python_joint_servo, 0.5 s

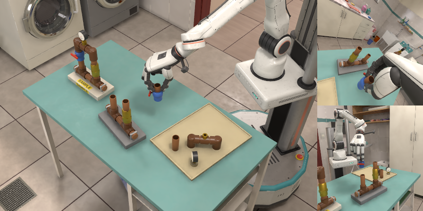R joints -12 11 104 -52 51 53, 668 45 216, -1 -3 -100, 86 -52 1, 19, tips 21 46 176, 33 86 178, 8 86 177, -14 61 80, -31 60 72. Torso joints 483. Base. Camera 1128 1226 1397, -26 -65 -71, -93 36 0
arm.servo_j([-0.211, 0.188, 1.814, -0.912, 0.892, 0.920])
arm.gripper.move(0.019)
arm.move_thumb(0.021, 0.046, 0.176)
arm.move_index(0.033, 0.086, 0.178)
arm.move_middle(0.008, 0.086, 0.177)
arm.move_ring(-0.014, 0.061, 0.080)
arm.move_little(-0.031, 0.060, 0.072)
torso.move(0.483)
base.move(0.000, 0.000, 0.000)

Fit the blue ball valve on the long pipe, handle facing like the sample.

arm.servo_j([-0.057, 0.268, 1.666, -0.473, 0.658, 0.256])
arm.gripper.move(0.005)
arm.move_thumb(0.023, 0.074, 0.166)
arm.move_index(0.031, 0.071, 0.173)
arm.move_middle(0.008, 0.073, 0.171)
arm.move_ring(-0.014, 0.062, 0.079)
arm.move_little(-0.030, 0.059, 0.073)
